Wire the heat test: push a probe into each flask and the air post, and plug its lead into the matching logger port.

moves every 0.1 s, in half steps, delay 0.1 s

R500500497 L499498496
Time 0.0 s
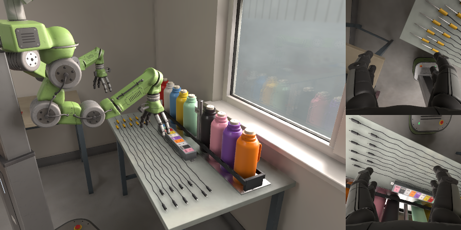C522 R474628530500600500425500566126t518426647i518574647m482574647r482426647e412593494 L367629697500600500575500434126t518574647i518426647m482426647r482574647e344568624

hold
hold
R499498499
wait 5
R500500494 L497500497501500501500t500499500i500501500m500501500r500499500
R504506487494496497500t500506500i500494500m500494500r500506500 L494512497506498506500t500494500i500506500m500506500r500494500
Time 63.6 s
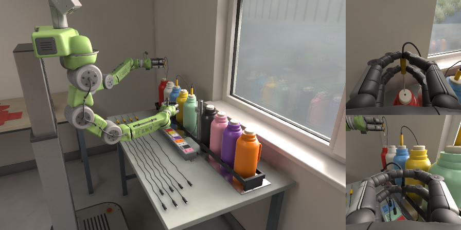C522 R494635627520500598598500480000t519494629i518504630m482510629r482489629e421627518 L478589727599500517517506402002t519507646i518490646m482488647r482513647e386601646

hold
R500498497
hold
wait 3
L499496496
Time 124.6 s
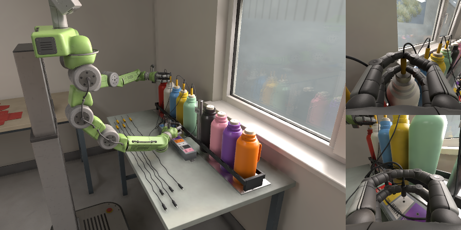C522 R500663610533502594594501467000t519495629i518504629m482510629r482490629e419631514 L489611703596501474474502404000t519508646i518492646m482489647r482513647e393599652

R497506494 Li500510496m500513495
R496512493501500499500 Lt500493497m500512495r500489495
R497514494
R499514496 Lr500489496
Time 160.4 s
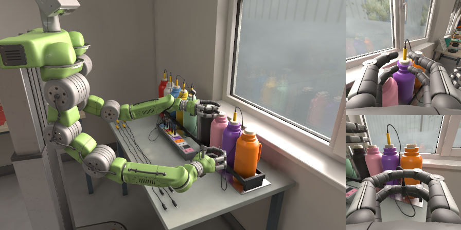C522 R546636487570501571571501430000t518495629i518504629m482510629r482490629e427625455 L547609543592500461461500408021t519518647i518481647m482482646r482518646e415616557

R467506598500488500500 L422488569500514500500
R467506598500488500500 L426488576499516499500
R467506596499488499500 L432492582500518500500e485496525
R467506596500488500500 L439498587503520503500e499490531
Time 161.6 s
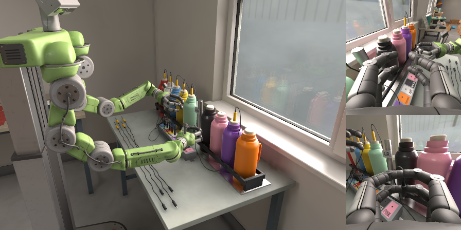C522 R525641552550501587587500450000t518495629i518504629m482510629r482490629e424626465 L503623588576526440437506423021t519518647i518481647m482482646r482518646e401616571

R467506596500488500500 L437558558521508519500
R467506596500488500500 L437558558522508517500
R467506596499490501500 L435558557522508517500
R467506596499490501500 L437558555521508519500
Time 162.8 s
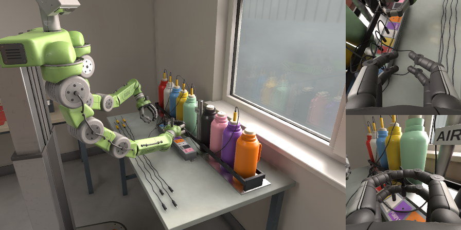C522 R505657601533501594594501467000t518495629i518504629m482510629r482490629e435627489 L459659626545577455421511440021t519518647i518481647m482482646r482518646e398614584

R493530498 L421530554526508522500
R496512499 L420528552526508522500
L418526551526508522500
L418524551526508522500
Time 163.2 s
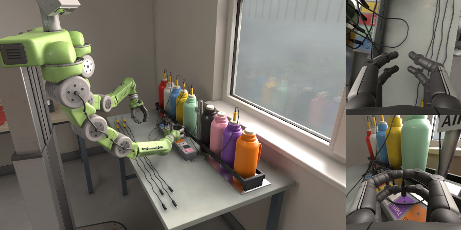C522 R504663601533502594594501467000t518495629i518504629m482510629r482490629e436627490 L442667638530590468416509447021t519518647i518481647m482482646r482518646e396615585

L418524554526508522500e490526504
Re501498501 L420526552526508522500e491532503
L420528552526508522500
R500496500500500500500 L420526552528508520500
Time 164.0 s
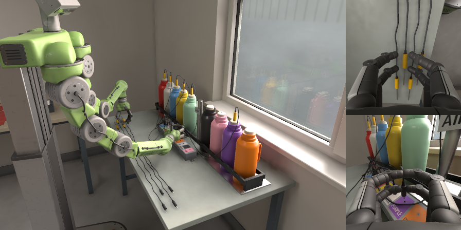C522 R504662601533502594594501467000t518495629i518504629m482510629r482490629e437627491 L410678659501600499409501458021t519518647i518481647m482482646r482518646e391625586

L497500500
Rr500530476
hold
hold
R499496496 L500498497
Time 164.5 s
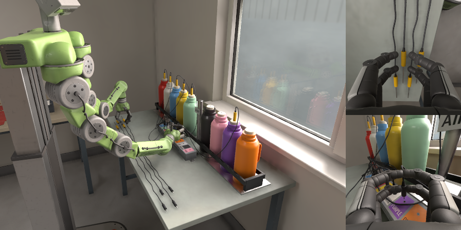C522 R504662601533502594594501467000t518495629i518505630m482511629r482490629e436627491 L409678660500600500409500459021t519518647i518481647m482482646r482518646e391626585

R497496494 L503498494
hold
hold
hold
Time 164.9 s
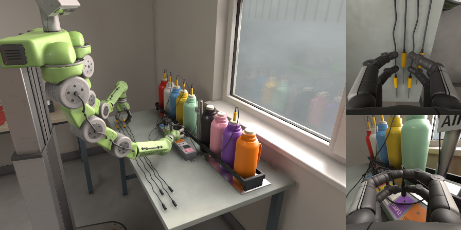C522 R504662601533502594594501467000t518495629i518505630m482511629r482490629e436627490 L409678659500600500409500458021t519518647i518481647m482482646r482518646e391626585

hold
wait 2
R499506496
R500516494
R501518496499500499500
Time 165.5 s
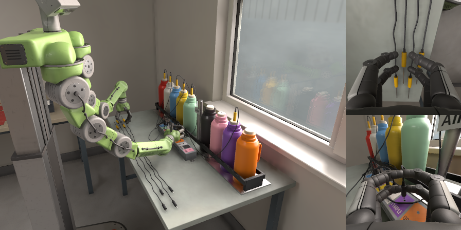C522 R504663601533502594594501467000t518495629i518505630m482511629r482490629e436627490 L409678659500600500409500459021t519518647i518481647m482482646r482518646e391626585

R500514497
R497510497
Ri500470472
hold
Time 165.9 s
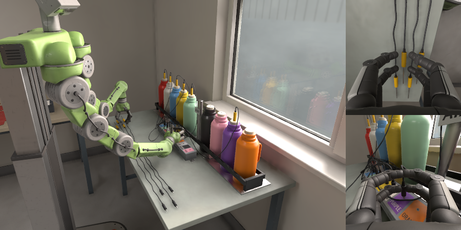C522 R504666601533502594594500467000t518495629i518505630m482510629r482490629e438627492 L409678659500600500409500459021t519518647i518481647m482482646r482518646e391626585

Rt501520484
R499506496 L499498499
R497514494
R496524493t500520483
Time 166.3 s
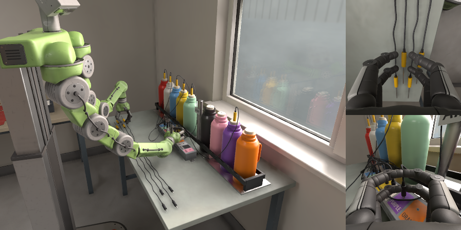C522 R504666601533502594594500467000t519494630i518505630m482510629r482490629e438627492 L409678659500600500409500459021t519518647i518481647m482482646r482518646e391626585

R493530493
R493536490
R494528491
hold
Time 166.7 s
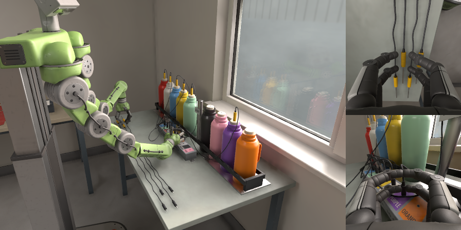C522 R504668600533501594594499467000t519494630i518505630m482510629r482490629e440625494 L409678659500600501409500459021t519518647i518481647m482482646r482518646e391626585

hold
R496518493
R497508494
R499502496
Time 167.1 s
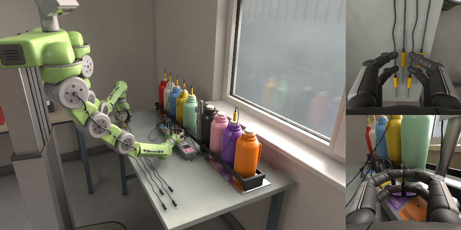C522 R504668600533502594594499467000t519494630i518505630m482510629r482490629e440625494 L409678659500600500409500459021t519518647i518481647m482482646r482518646e391626585

R497498497
hold
R497498497
hold
hold
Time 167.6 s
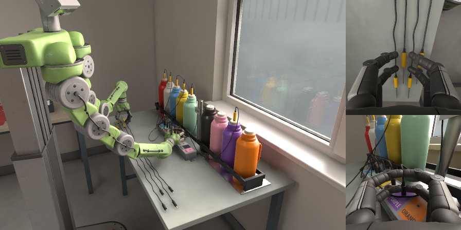C522 R504668600533502594594500467000t519494630i518505630m482510629r482490629e439626493 L409678659500600500409500459021t519518647i518481647m482482646r482518646e391626585

Rt500518484i500473475m500472478r500527478
Rt500507493i500487489m500484490r500515490
Rt500493500i500505498m500501499r500499499
Rt500488501i500513500m500507501r500493501
Rt500488501i500514500m500508501r500492501
Rt500492501i500511502m500508501r500492501
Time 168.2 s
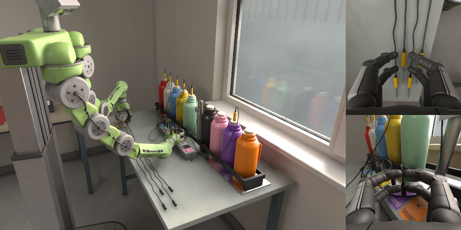C522 R504668600533502594594500467004t519488630i518509628m482513629r482488629e438626492 L409678659500600500409500459021t519518647i518481647m482482646r482518646e391626585

Rt500498500i500504501m500503501r500497501
Rt500501500
R496492487m500499500
R491482473r500501500
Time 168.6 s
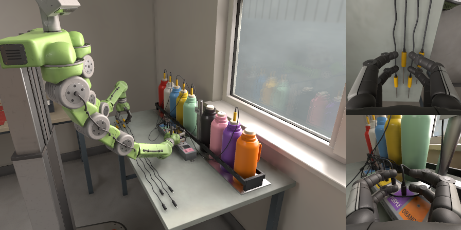C522 R504668600533502594594500467021t519481630i518519630m482519631r482481631e438626492 L409678659500600500409500459021t519518647i518481647m482482646r482518646e391626585

R485476453497498500500
R486478433492496500500
R489488419483494500500
R493502412473490498500
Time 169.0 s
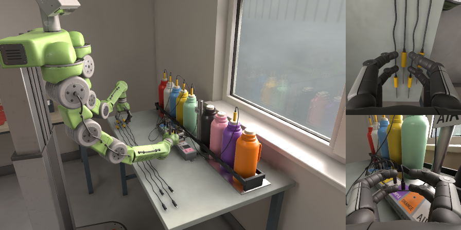C522 R501665591532506595595499468020t519482630i518518630m482518631r482482631e431631482 L409678659500600500409500459021t519518647i518481647m482482646r482518646e391626585

R496512409468486498500
R499518409465486498500
R500518408465486498500
R499518409465486501500e491476476 Le500502500
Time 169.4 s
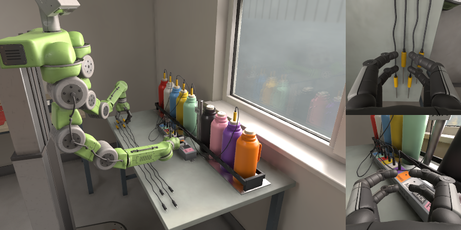C522 R501667572524527593597491477020t519482630i518518630m482518631r482482631e425629471 L409678659500600500409500459021t519518647i518481647m482482646r482518646e391626585

R497520408465486501500e495476480 Le500504500
R497518408463486499500
R496518409463486499500
R497514411463484499500
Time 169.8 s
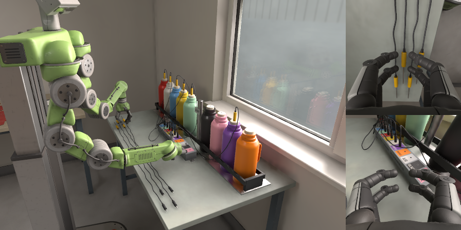C522 R500672552516550585599487490020t519482630i518518630m482518631r482482631e422624466 L409678659500600500409500458021t519518647i518481647m482482646r482518646e391626585

R496514409463484499500
R495514408463486499500
R493514409463486499500
R493512409463484499500
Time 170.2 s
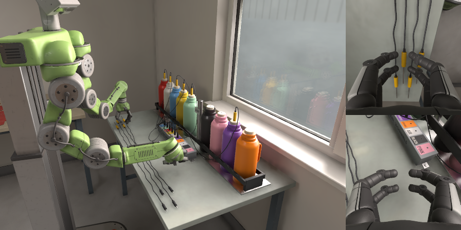C522 R500675532509571570599485503020t519482630i518518630m482518631r482482631e422621463 L409678659500600500409500458021t519518647i518481647m482482646r482518646e391626585

R492510408463484499500
R490510409463484499500
R490508409465484501500
R489508408465484501500
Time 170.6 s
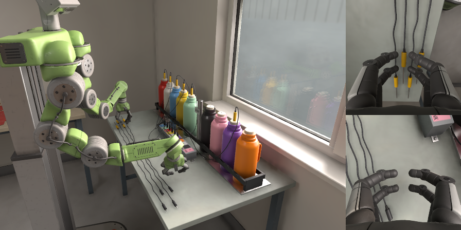C522 R498678512504587550597486517020t519482630i518518630m482518631r482482631e421619462 L409678659500600500409500459021t519518647i518481647m482482646r482518646e391626585

R489508408463484499500
R489510408463486499500
R490510409463486499500
R489508411463484499500
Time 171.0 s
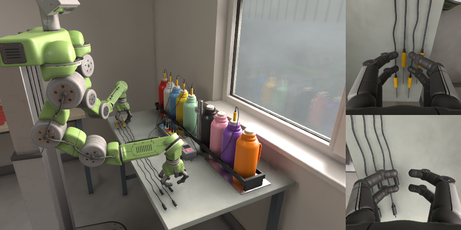C522 R496680491501597526595492530020t519482630i518518630m482518631r482482631e420617461 L409678659500600500409500459021t519518647i518481647m482482646r482518646e391626585

R489508422469486499500
R493508440476490501500
R495506463484492501500
R499502484
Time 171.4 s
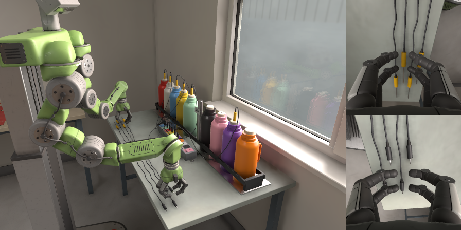C522 R495682474500600504592499539020t519482630i518518630m482518631r482482631e419618460 L409678659500600500409500459021t519518647i518481647m482482646r482518646e391626585

R499500496
hold
hold
hold
hold
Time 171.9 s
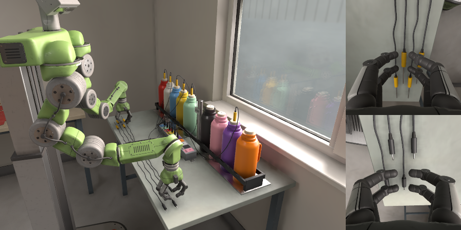C522 R495682472500600501591500541020t519482630i518518630m482518631r482482631e419618460 L409678659500600500409500459021t519518647i518481647m482482646r482518646e391626585

R500502500
hold
hold
hold
R500510500 L499510496
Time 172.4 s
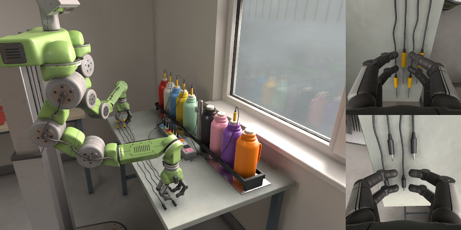C522 R495682473500600501591500541020t519482630i518518630m482518631r482482631e419618460 L409678659500600500409500459021t519518647i518481647m482482646r482518646e391626585

R500524500499500499500 L499522496
R500528500 L497526497
R499524499 L499522499
R499520499 L497520497500500500500
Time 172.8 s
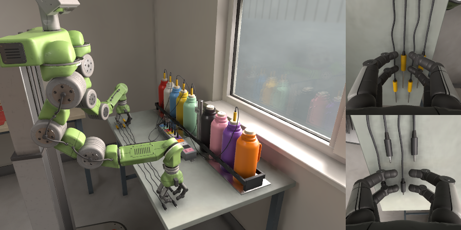C522 R495687473500600500591500541020t519482630i518518630m482518631r482482631e419619460 L409683659500600500409500459021t519518647i518481647m482482646r482518646e391627584

R499516499 L499516499
R499510499 L499508499
hold
hold
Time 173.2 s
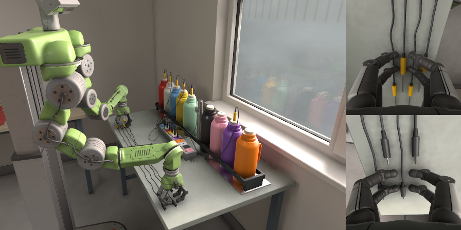C522 R495690473500600500591500541020t519482630i518518630m482518630r482482630e419620460 L409686659500600500409500459020t519518646i518482646m482482646r482518646e391628584

hold
Lt499500500
Rt500502500i500498500m500497500r500503500 Lt499498500i500502500m500502500r500498500
Rt500504500i500495500m500495500r500505500 Lt500495500i500504500m500504500r500496500
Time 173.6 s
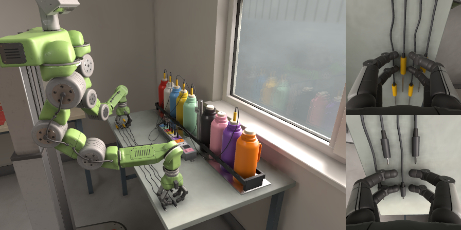C522 R495690473500600500591500541020t519482630i518518630m482518630r482482630e419620460 L409686659500600500409500459020t518518646i518482646m482482646r482518646e391628584

hold
Rt500504500i500496500m500495500r500505500 Lt500495500i500504500m500504500r500496500
Ri500496500m500495500r500505500 Lt500495500i500504500m500504500r500496500
Rt500503500i500496500m500495500r500502500 Li500504500m500504500r500496500
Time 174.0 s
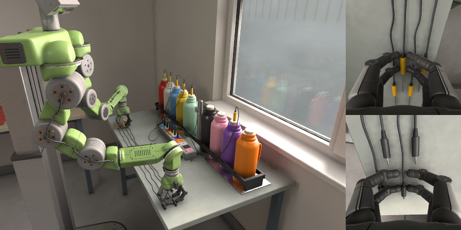C522 R495690473500600500591500541010t519487630i518513630m482513630r482487630e419620460 L409686659500600500409500459011t518513646i518486646m482486646r482514646e391628584

Rt500503500i500496500m500501500r500499500 Lt500495500i500504500m500499500r500501500
Rt500504501i500496501 Lt500495500i500505500m500499500r500501500
Ri500496501 Lt501500500i500505500
Rt500504500i500495500 Lt500498498i500504498m500505498r500495498
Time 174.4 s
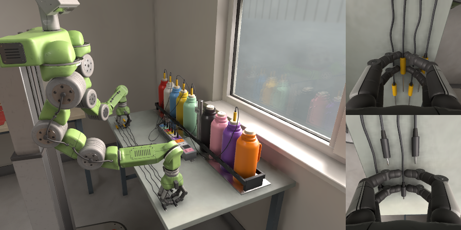C522 R495690473501600500591500541002t519491630i518509630m482513630r482487630e419620460 L409685659500600500409500459003t518508647i518489647m482485647r482514647e391628584

Rt500504500i500495500 Lt500494497i500509496m500511497r500490497
Rt500504500i500494500 Lt500492497m500511496r500489496
Rt500500499i500499499m500499500 Lt500493497i500509496
Rt500508493i500486490m500486492r500514492 Lm500510496
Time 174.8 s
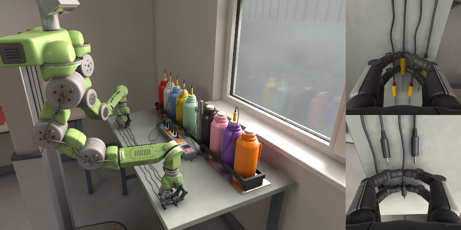C522 R495689473501600500591499541000t519492632i518507632m482514631r482487630e419620460 L409686659500600500409500459002t519508646i518490646m482487646r482513646e391628584

Rt500517486i500475479m500475482r500525482 Lr500490496
Rt500522481i500469470m500469474r500531474
Rt500521483i500470472m500471476r500529476
Ri500471474
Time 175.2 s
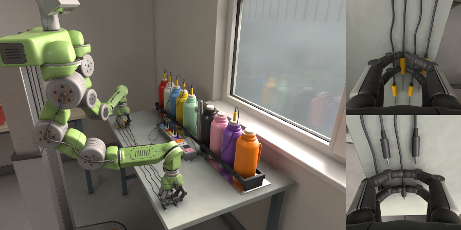C522 R495690473500600500591500541000t519495629i518505629m482510628r482490628e419620460 L409686659500600500409500459002t519508646i518491646m482488646r482512646e391628584

Rm500471477r500529477
R499498499
Rt499519484
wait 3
R499478499t499520484i500470473 L499478499
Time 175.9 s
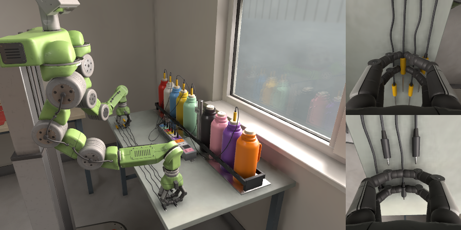C522 R495690473500600500591500541000t519494629i518505629m482510628r482490628e419620460 L409686659500600500409500459002t519508646i518490646m482488646r482512646e391628584

R503456500503502500500 L501456496499500499500
R517444503513508496500 L521438485493498493500
R531444506523514495500t500520483 L543432470486494488500
R539456509530518493500 L563442456480494486500
